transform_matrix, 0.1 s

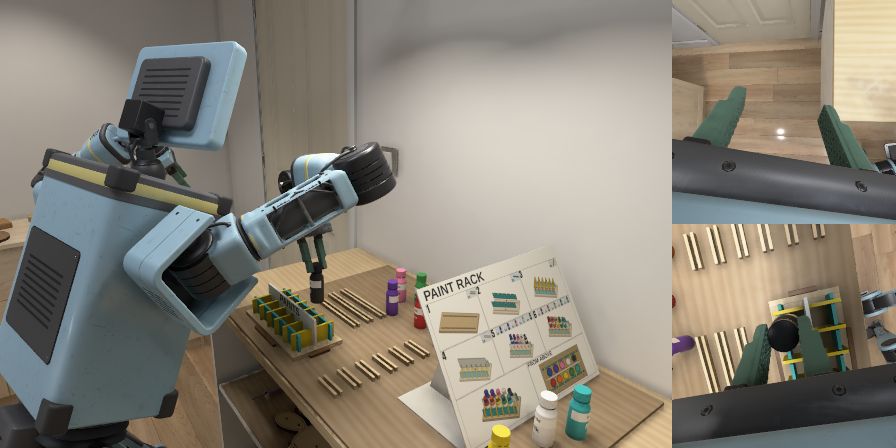R 392 -205 212, -11 -40 -91, -97 26 0, 27. L 414 395 339, 57 0 -82, -41 -86 -29, 70. Base. Camera -354 -932 651, 71 63 -30, 66 -75 -1
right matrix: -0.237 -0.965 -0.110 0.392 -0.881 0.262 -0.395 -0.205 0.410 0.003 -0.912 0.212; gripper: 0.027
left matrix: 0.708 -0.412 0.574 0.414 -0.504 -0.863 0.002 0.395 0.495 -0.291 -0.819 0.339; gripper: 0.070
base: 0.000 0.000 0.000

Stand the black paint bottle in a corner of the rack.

right matrix: -0.234 -0.966 -0.113 0.387 -0.881 0.260 -0.395 -0.204 0.411 0.007 -0.912 0.187; gripper: 0.001
left matrix: 0.708 -0.412 0.573 0.414 -0.504 -0.864 0.003 0.396 0.494 -0.291 -0.819 0.339
